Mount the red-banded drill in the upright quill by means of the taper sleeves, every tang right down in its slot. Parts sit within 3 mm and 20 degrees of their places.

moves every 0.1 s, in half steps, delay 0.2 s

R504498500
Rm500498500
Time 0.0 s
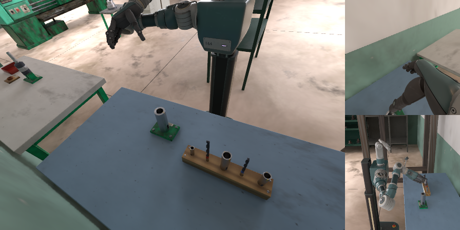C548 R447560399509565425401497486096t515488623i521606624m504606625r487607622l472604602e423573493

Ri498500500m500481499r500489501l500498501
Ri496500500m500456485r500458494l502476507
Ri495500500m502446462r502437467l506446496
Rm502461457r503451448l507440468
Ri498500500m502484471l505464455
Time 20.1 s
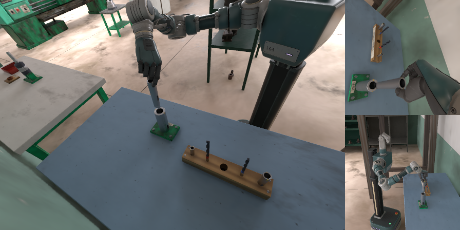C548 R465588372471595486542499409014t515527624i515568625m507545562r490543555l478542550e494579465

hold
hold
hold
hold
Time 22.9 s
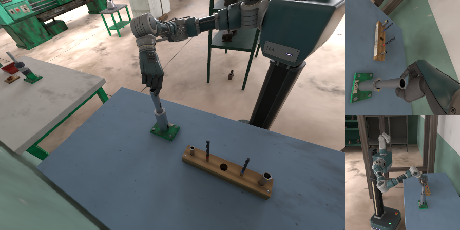C548 R465601372471594485542498409014t515527624i515568625m507545562r490543555l478542550e495585470

R504528500
R504518500
R504510500
hold
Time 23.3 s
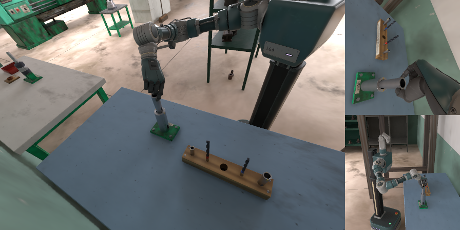C548 R465606372471594484542498409014t515527624i515568625m507545562r490543555l478542550e496587472

hold
R502504499t501510498i501489498
R504498498t501500500i500499500
R506486499499500507500t500499500i500501500
R509474500495500518500t500499500i500502500
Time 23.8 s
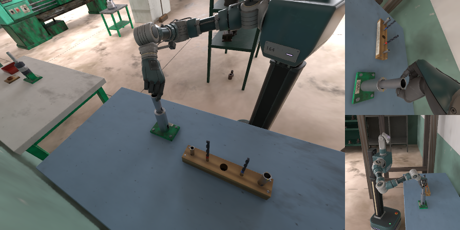C548 R465607372471594484542498409015t514527624i515569625m507545562r490543555l478542550e496587471

R511466499492500521500t499499500i500502500
R511468499493500519500t500498500i501503500
R506480499t500496500i500502500m500499503r500498502l500499502
R504492498500500504500t501497500m500499506r500499504l501498505
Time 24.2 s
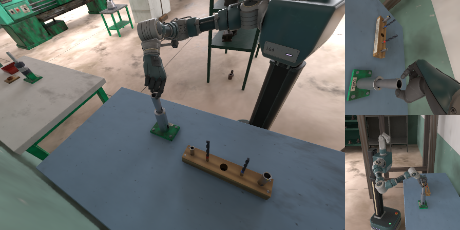C548 R466601372460590481542499409019t514524625i515571625m507545562r490543555l478542550e497585474

Rm500500506r500498507l501499504
Rm500500506l501498504
Rt500504500i500497500m500500507r500499506l501499505
R503500501t500510500i500492500
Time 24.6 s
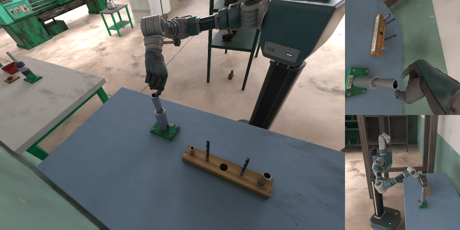C548 R466600372457588480542500409022t514521625i515573625m507544568r490541561l478540555e497585474

R502502499t501513500i501488500
R502502499t501505499i501495499
R502502499t502519494i503481494m500500498r500500498l500501499
R500502500t500502500i500496500m499500500r500499500l500501500
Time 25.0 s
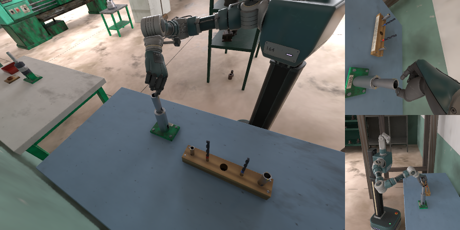C548 R466600372457588480542500409007t515532625i515563626m507544574r490541566l479539559e497585474

R500502500t501511497i501490497m500500499r500500499l500500499
R502504499t499493502i499507502m500500501r500500501l500500501
Rt500504499i501496499m500500499
R503500501t502519492i503482492m500500497r500500498l501500498
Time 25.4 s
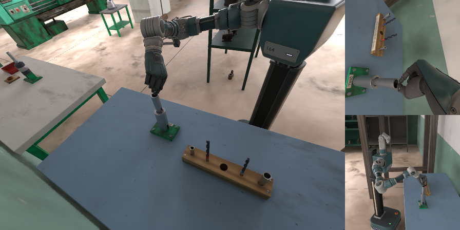C548 R465600372457588480542500409000t516541622i517553623m506544574r490540565l478539559e497585474

R503500501t500499501i499503501m500500501r500500501l501500500
R503508501t499493502i497507502m500500502r500500501
R503516501
R503522501
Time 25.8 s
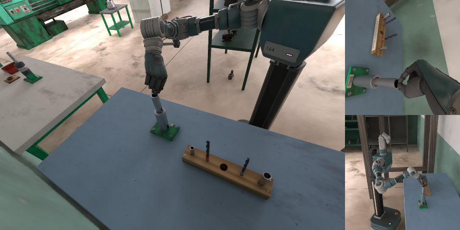C548 R465601372457588480542500409000t516541623i518555624m506544573r490540565l479539559e497586475

R504528500t500496501i499502501
R503538501i499504502
R501548502t502493502i499506502
R500554500502502499500t502492503
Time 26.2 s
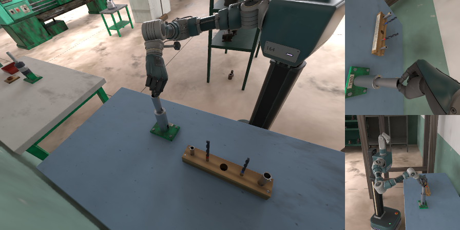C548 R466604372457588479542500409000t514540623i516554624m506544574r490540566l479539559e497587476

R500556500t503491503i499508502
R503556501504502498500t503490503i498509503
R503554501t503489503i498510503
R502552499t503488503i498511503
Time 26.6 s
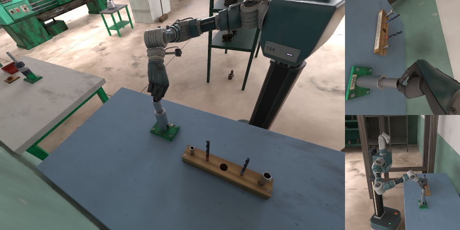C548 R466612372456588479541499409000t514540623i516554624m506544574r490540566l479539559e499590477

R500546500t504486503i498512502
R501542502502500499500t504485504i498512503
R499538503t504484504i498513503
R498532501t504483504i498514503
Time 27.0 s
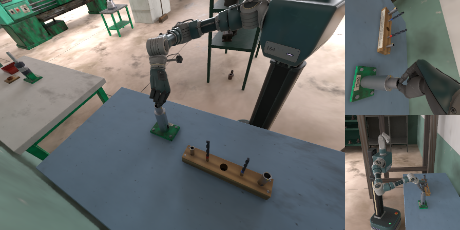C548 R466619372457588480541500409000t514540623i516555624m506544574r490540566l479539559e500592478

Rt505481504i498515503
R500522500t505480504i498516503
Rt505479504
R500518500t505476503i497519502
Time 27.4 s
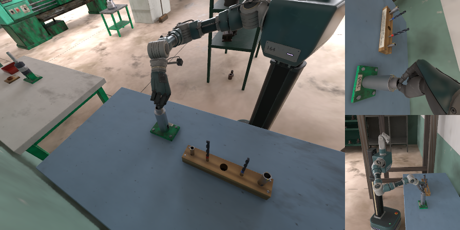C548 R466621372456588480541499409000t514541623i516555625m506544574r490540566l479539559e500593478

R500494500t506468502i497526501
R506468495504502498500t506460501i497534501e493482494
R532458478502506499500t505460500i498531500
R561452456500508500500t498498499i501500499
R578468441501508502500t497515500i501487500
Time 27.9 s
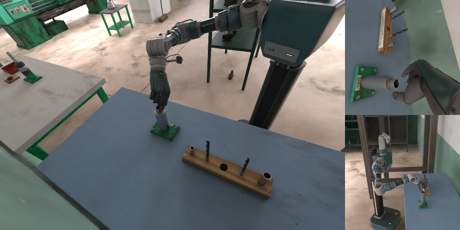C548 R468616370457588482539500408046t520504625i514586625m506544575r490540566l479539559e498591476

R583482432501508502500t497518500i501487500
R585490431500508500500t498510500
R583490432500510500500t498505500i500497500
R584490434500510500500
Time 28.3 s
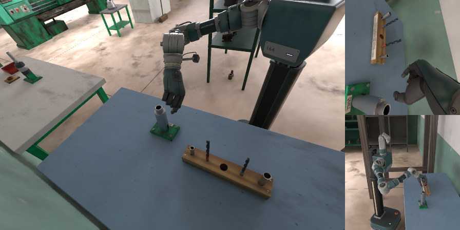C548 R484611357455588485534501406025t516519624i515574625m506544574r490540566l479539559e495591463

R584490434500508500500
R583490432498508501500
R583490432498508501500
R583492432500508500500
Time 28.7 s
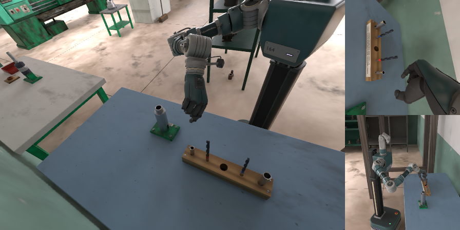C548 R502609342454588487527500404022t515521625i515573625m506544574r490540566l479539559e495593445

R583490432501510502500
R584490434501510502500
R584490434500508500500
R583492432500508500500
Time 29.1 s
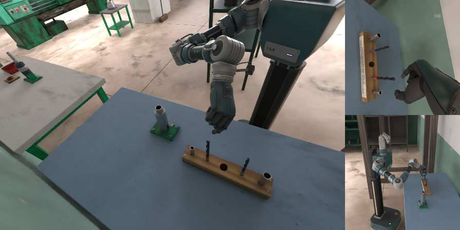C548 R519607328453588491520501402022t515521625i515573625m506544574r490540566l479539559e499592423

R583492432500508500500
R585496431498510501500e551482410
R583504432498510501500
R579522437500510500500e557482424
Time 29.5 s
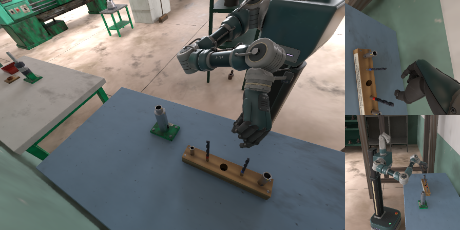C548 R537605313453588494514500401022t515521625i515573625m506544574r490540566l479539559e509589402

R573544444500512500500e548464438
R557568456498512501500e536462454
R538584469498512501500e529482469
R519580484500508500500
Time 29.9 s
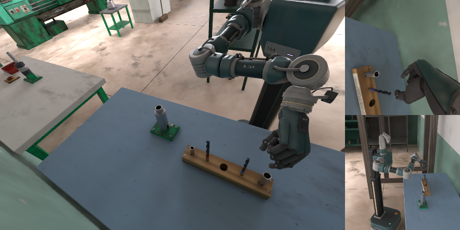C548 R551614301451587498505500400022t515521625i515573625m506544574r490540566l479539559e519582388

R509564496500506500500
R503536501
R503512501
hold
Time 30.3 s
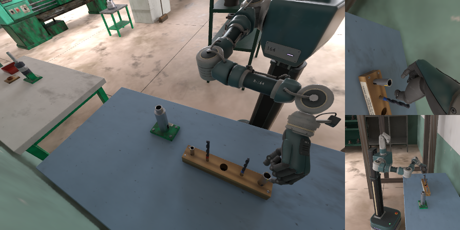C548 R554628298451587500500500400022t515521625i515573625m506544574r490540566l479539559e523586386

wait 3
R499498503
hold
R499500503
hold
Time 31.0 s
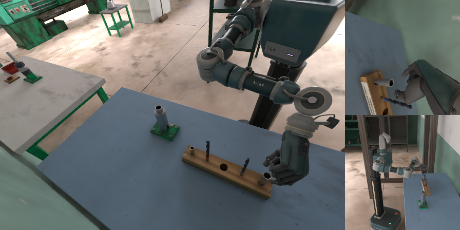C548 R554628298451587500500500400022t515521625i515573625m506544574r490540566l479539559e522586386

hold
hold
R508522503t500505500i500495500
R511542504
R510548502t500505500i500495500
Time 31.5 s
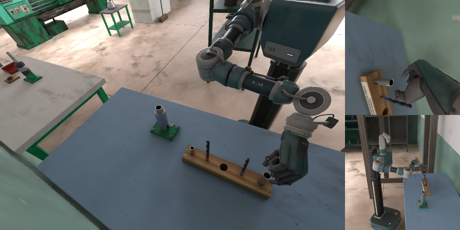C548 R554628299451587500500500400022t515522625i515572625m506544574r490540566l479539559e523587386

R504538500t500505500i500495500
R503522501t500505500i500495500
R501508502t500505500i500495500
Rt500503499i500497499
